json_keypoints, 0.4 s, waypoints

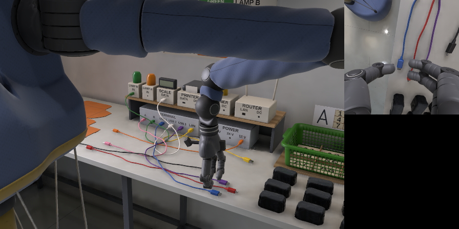R 430 -459 43, 2 -10 -99, 100 4 1, 28, tips 0 -26 159, 15 25 161, -15 25 160. Base. Camera -551 -763 662, 85 39 -35, 42 -91 0
{"arm": {"points": [427.6, -446.8, 162.6, 405.6, -459.8, 42.8, 454.0, -457.9, 43.6], "thumb": [0.0, -26.2, 158.9], "index": [15.2, 24.6, 160.5], "middle": [-15.2, 24.8, 160.5]}, "base": [0.0, 0.0, 0.000]}

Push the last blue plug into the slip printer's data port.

{"arm": {"points": [421.9, -447.0, 121.1, 403.1, -461.7, 1.0, 451.3, -458.0, 2.8], "thumb": [0.0, -26.2, 158.8], "index": [15.2, 24.7, 160.4], "middle": [-15.2, 24.9, 160.4]}, "base": [-0.1, 0.0, 0.000]}
